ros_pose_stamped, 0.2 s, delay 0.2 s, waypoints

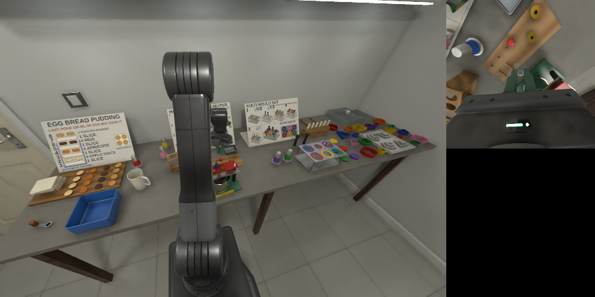R 520 -174 129, 0 0 -100, -65 -76 0, 14. Base. Camera -86 -23 685, 74 -20 -65, -27 -96 0
pose: {position: {x: 0.5202, y: -0.1745, z: 0.1293}, orientation: {x: -0.939, y: 0.344, z: 0.000, w: 0.001}}
gripper: {position: 0.0142}
base: {forward: 0.0000, left: 0.0000, turn_left: 0.000}

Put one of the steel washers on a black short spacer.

pose: {position: {x: 0.4846, y: -0.1869, z: 0.1650}, orientation: {x: -0.940, y: 0.340, z: 0.000, w: 0.000}}
gripper: {position: 0.0097}
base: {forward: -0.0001, left: -0.0007, turn_left: 0.000}
